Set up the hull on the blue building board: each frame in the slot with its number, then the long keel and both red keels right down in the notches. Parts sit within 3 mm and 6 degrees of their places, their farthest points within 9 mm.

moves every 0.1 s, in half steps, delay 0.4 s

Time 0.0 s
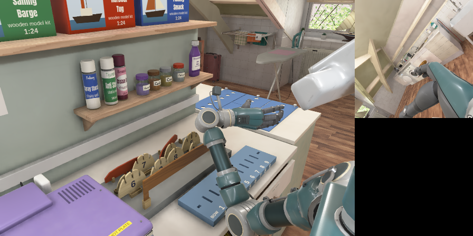C525 R575584465568496574574498432096t515488623i521606624m504606625r487607622l472604602e550643392

R501498496
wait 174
R500492500503498497500
R501476506508496492500
R503458512513494486500
R504440516518490481500e532490529
R501422520522486474500e544488536
R495404522527482468500e552484542
R485392520529478462500e559480545
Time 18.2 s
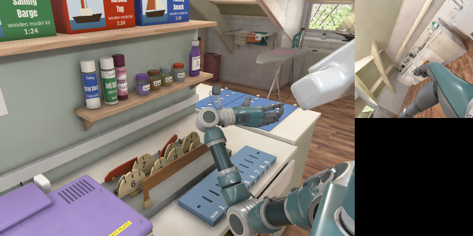C525 R576579467565488575575497434096t515488623i521606624m504606625r487607622l472604602e552643394

R475382515532476455500e570474548
R461378510532474448500e578468548
R448378505533472442500e583460549
R432384501530470439500e588452546
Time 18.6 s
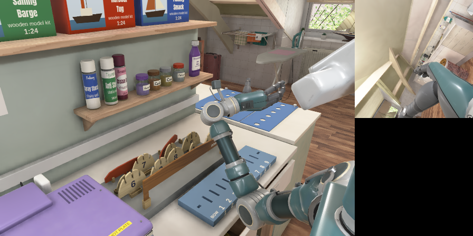C525 R574559472550461577581491443096t515488623i521606624m504606625r487607622l472604602e562640402

R418396496526468433500e593444542
R407412491522468431500e596438537
R398432489517468428500e595432532
R396456489510470425500e593426524
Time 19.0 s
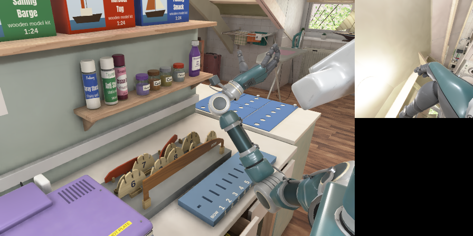C525 R562533474513431571584469455096t515488623i521606624m504606625r487607622l472604602e579631412

R399480493504474427500e591420518
R406502495498478428500e585416511
R416520501494482429500e578416505
R429534506492486434500e570416499
